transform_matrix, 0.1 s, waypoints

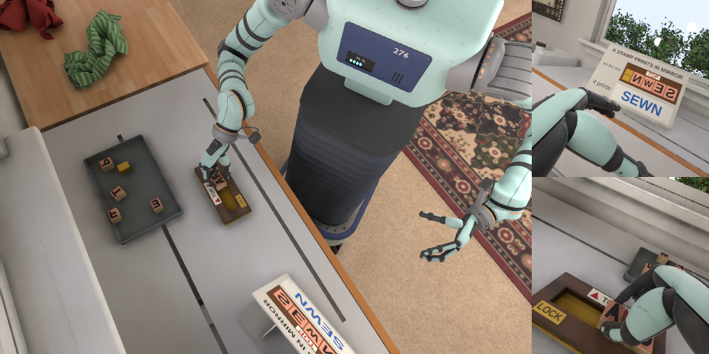R 437 -221 828, 23 35 -91, 87 -49 4, 12, tips 12 22 104, 13 57 105, 6 37 56. L 328 273 882, 33 -87 -36, -94 -33 -9, 81, tips 13 10 103, 18 -89 104, 3 -89 105. Base. Camera 731 44 1673, -39 -18 -90, -50 87 4
right matrix: 0.428 0.873 0.234 0.437 0.799 -0.486 0.353 -0.221 0.422 0.036 -0.906 0.828; gripper: 0.012; thumb: 0.012 0.022 0.104; index: 0.013 0.057 0.105; middle: 0.006 0.037 0.056
left matrix: 0.042 -0.942 0.334 0.328 -0.366 -0.326 -0.872 0.273 0.930 -0.085 -0.358 0.882; gripper: 0.081; thumb: 0.013 0.010 0.103; index: 0.018 -0.089 0.104; middle: 0.003 -0.089 0.105
base: 0.000 0.000 0.000

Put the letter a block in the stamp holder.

right matrix: 0.438 0.867 0.236 0.437 0.795 -0.496 0.349 -0.222 0.420 0.035 -0.907 0.820; gripper: 0.000; thumb: 0.014 0.032 0.102; index: 0.014 0.047 0.103; middle: 0.006 0.037 0.053
left matrix: 0.039 -0.941 0.335 0.328 -0.366 -0.326 -0.872 0.273 0.930 -0.088 -0.358 0.882
base: 0.000 0.001 0.001
